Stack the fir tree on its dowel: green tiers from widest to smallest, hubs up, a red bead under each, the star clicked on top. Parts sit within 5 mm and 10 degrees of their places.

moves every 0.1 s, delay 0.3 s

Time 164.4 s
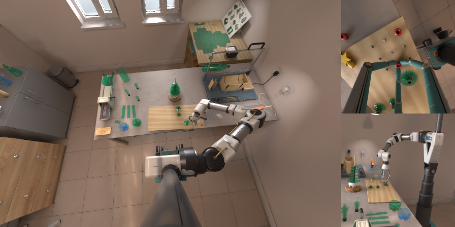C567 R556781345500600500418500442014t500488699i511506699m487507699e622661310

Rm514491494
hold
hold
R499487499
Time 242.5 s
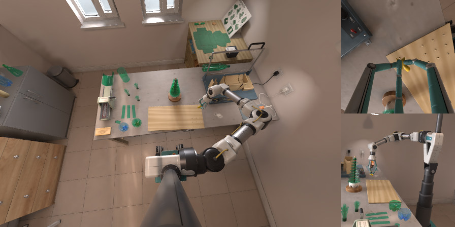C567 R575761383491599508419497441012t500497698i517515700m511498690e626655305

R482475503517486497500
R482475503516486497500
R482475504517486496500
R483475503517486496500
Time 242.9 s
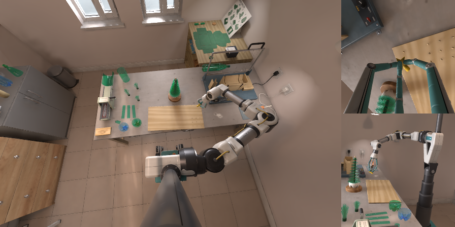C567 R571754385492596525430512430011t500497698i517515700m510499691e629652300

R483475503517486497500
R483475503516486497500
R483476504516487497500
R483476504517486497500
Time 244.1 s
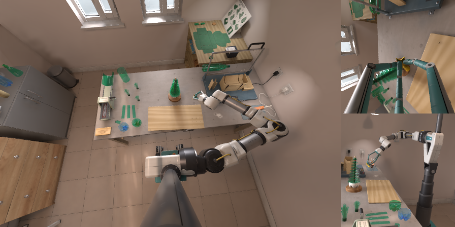C567 R554728393478569569471562427011t500497698i517514700m510499691e635651288

R484477505517486496500
R484477506517487497500
R485477506517487497500
R485477507517486497500
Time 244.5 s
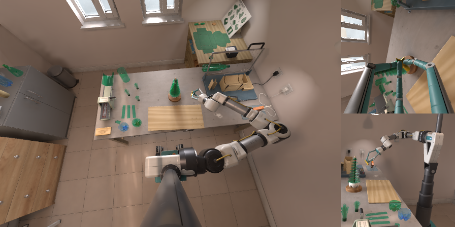C567 R548720396468556576485577438011t500497698i517514700m510499691e636651286

R485477507517486497500
R484477507517486496500
R484477507517486497500
R484477508517486497500
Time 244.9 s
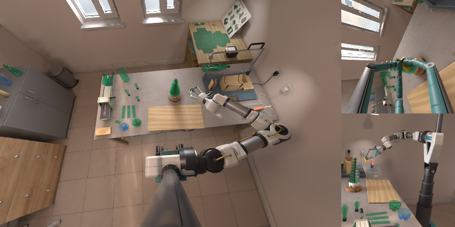C567 R543712399458542580497588452011t500497698i517514700m510499691e636651285

R485477508517486497500
R485477508517486497500
R485477508517486496500
R485478508517486497500
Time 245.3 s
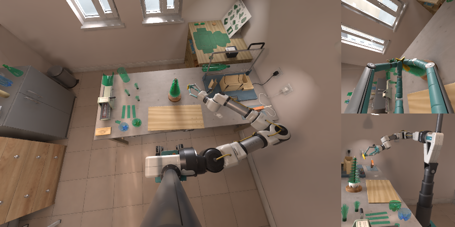C567 R537704402446528579507595471011t500497698i517514700m510499691e636652285

R486478509517486497500e497505510
R487480509517486497500e495503513
R489482509517487497500e494499515
R488485509516487497500e492499518
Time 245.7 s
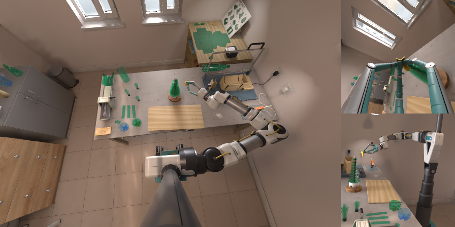C567 R532697405436517575513598489011t500497698i517514700m510499691e635654287

R479485513513490498500e487495527
R468484521509493499500e481491537
R459488528e476489544
R457496530e473495544
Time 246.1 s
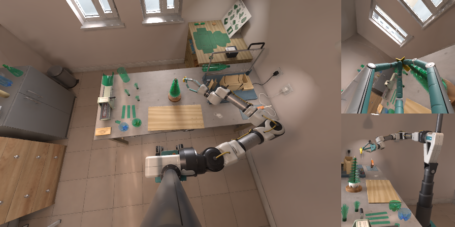C567 R527690408424506564518598512011t500497698i517514700m510499691e632654295

R466508523e478506533
R479515514e485514520
R491515505e494512508
R497508500e498508502
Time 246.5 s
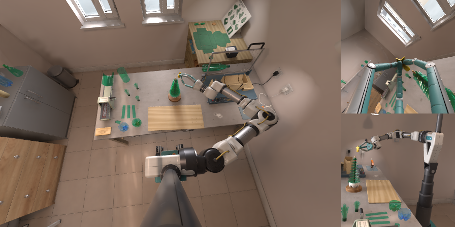C567 R514687416421502561517597519011t500497698i517514700m510499691e623652309

Re500502500
hold
R499499498500500499500
hold
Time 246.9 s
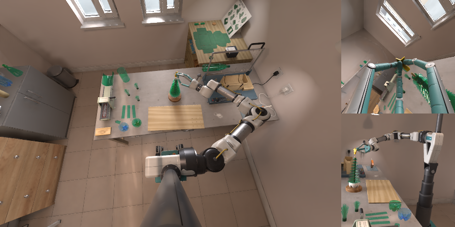C567 R511691419421502561517597519011t500497698i517514700m510499691e622655311

hold
R498499499
hold
hold
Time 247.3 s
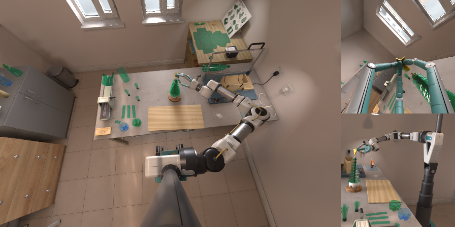C567 R511691419421503561518597519011t500497698i517514700m510499691e622654311

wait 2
R499500498
R499503498499500499500
R499504498
R499505499499500499500
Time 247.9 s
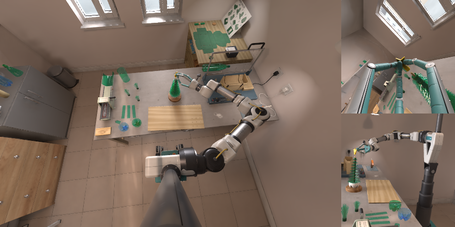C567 R511691419421503561518597519011t500497698i517514700m510499691e622655311

R498505499
R499506499
R499506498
R499506498
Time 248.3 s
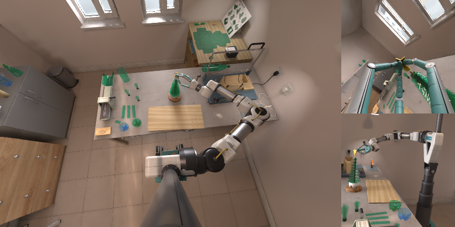C567 R511693419421504561519597518011t500497698i517514700m510499691e621655312

R499506498
R499505499
R499503499
hold
